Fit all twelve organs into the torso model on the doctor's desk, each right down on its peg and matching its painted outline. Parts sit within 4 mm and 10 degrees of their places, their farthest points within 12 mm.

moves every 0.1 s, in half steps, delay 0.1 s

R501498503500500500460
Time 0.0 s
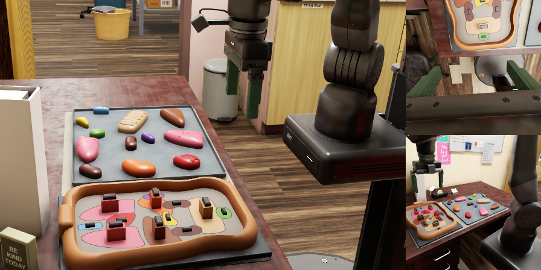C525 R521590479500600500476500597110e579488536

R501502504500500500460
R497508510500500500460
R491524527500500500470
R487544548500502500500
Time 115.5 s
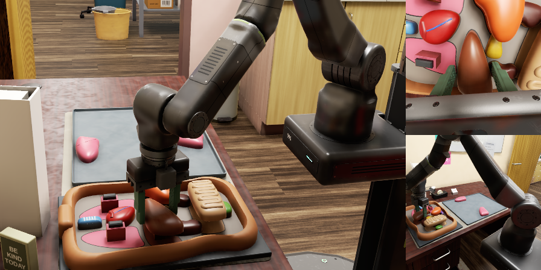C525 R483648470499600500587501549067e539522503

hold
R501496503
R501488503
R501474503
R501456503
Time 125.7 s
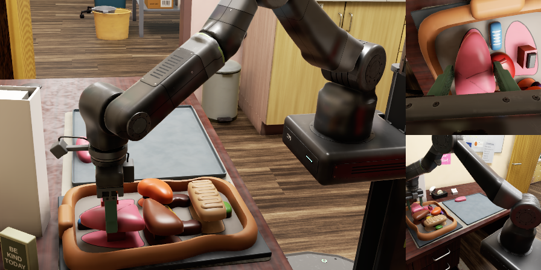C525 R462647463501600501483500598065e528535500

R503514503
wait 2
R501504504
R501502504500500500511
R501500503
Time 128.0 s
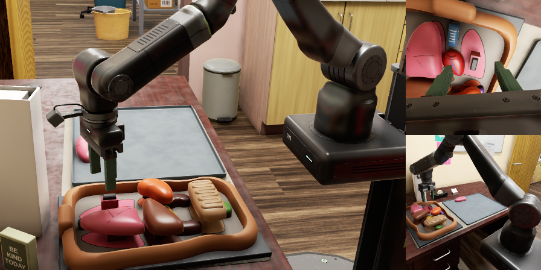C525 R453638489501600501443500582069e525526514

R463500621499444502500
R465500621499444502500
R466498619500444500500
R464500619500444500500
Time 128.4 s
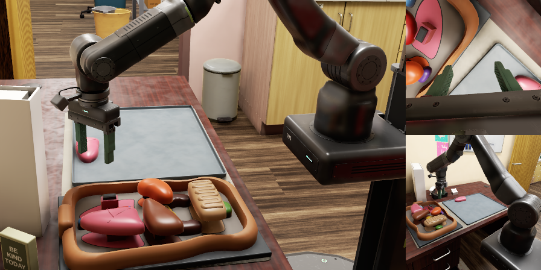C525 R445638516501600500414501552069e519524527

R464506619500442500500
R466514619502442501500
R467530615501446503500
R467542607499450502500
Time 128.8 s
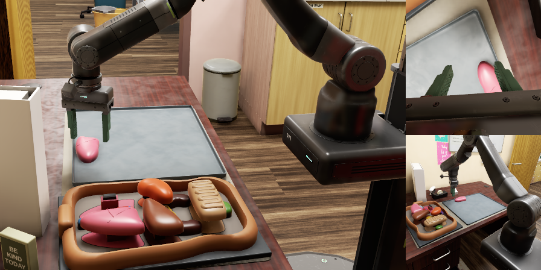C525 R437640542501600500401501511069e513527540

R474546588500458500500
R481540565500468500500
R492526537500480500500
R496512518
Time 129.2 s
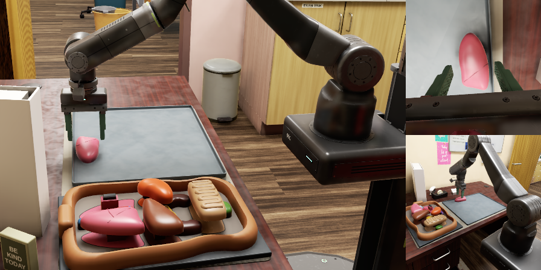C525 R432650559501600500402501483069e505535551

R501504504501498503500
R502500501
hold
R500498500500500500500
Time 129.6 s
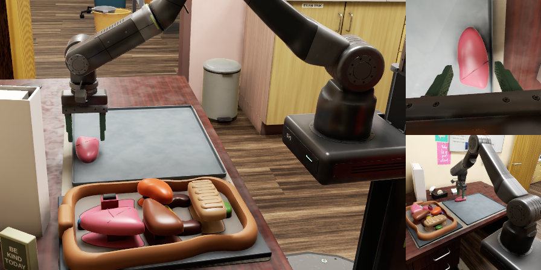C525 R431651560500600500402500481069e504536552

hold
R503500499
R503508497
R503518497
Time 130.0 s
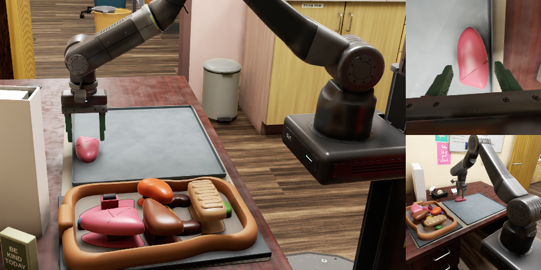C525 R431651560500600500402500480069e504536552

R503522497
R503520499
R503514499
R504508501
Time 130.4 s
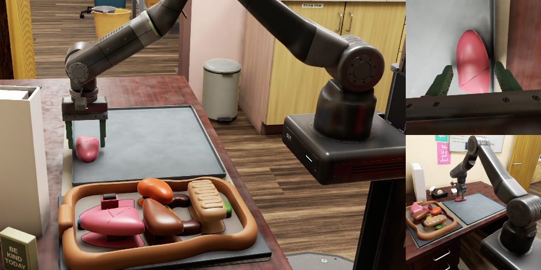C525 R431656560501600500402500480069e503538551

R508502501
R514498502
R520498502
R524498504
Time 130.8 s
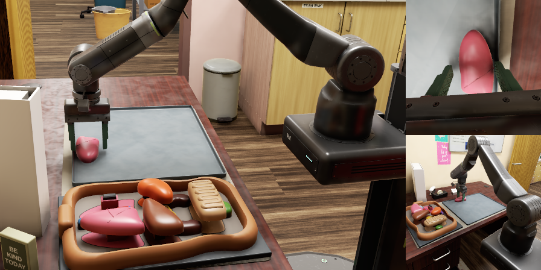C525 R433657560500600500402500480069e503538551

R522498503
R518498504
R506494502
R494488498
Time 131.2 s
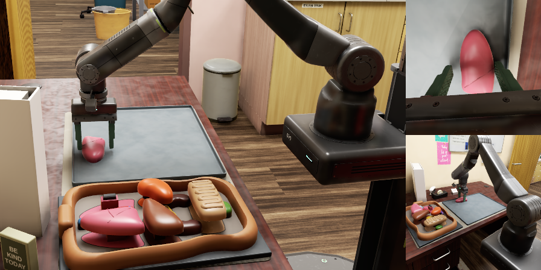C525 R437657561500600500402500480069e505535552

R492480498
R500474500
R502474501
R502482501
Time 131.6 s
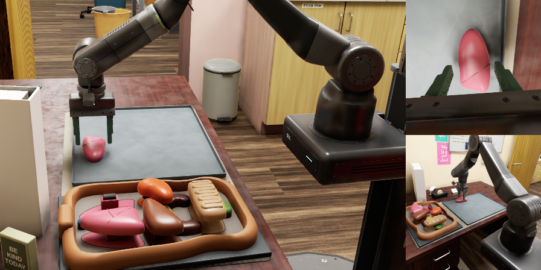C525 R436652561500600500402500480069e506534552

hold
hold
R503498499
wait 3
R501498498
R501498496
hold
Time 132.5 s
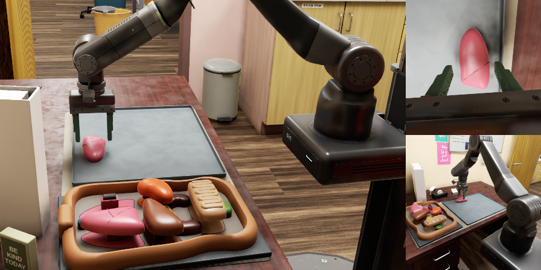C525 R436651561500600500402500480069e506533552

hold
hold
R502512501
R499526502500502500500
R499532502
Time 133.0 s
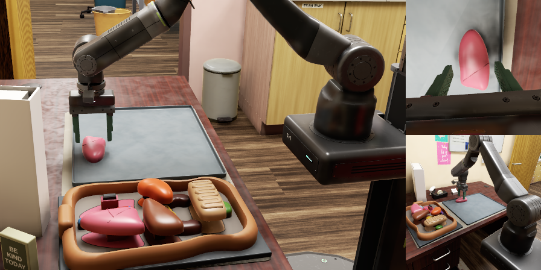C525 R436652560500600500402500480069e506533552

R500528500501502503500
R502518501
R503510499500500500500
hold
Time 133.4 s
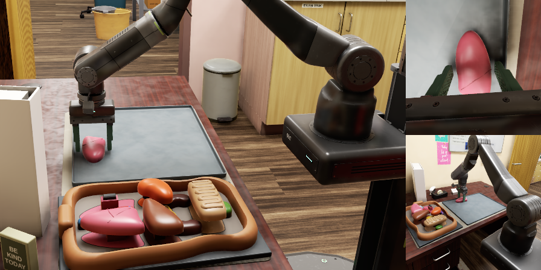C525 R436658561500600500402500482069e504537551

hold
R502498501500500500460
R502498501500500500460
R500498500500500500460
hold
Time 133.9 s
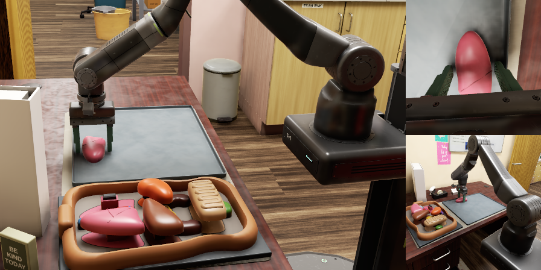C525 R436659561500600500402500482069e504537551

hold
R503498499499500502460
R503498499500500500490
R503500499500500500490
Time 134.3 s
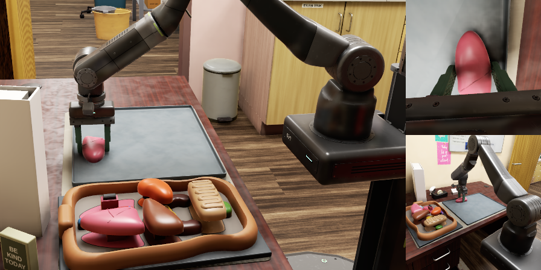C525 R436659561500600500402500482058e504537551

R502498501500500500490
hold
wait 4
R501490498
R501476498
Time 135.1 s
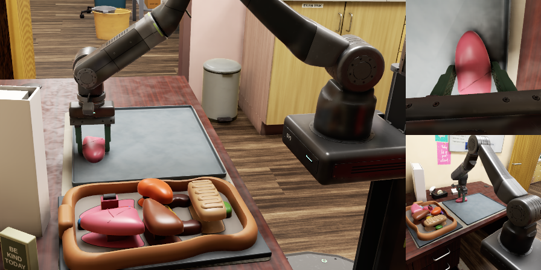C525 R436659561500600500402500482058e504537551

R502444501
R504418499500502500500
R506410487499506502500
R509420471500512500500
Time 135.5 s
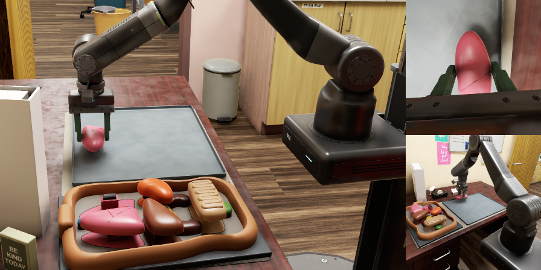C525 R436648561500600500402500482058e507531552

R515448446500526500500
R521476421500538500500
R531492399500548500500
R533496385500556500500
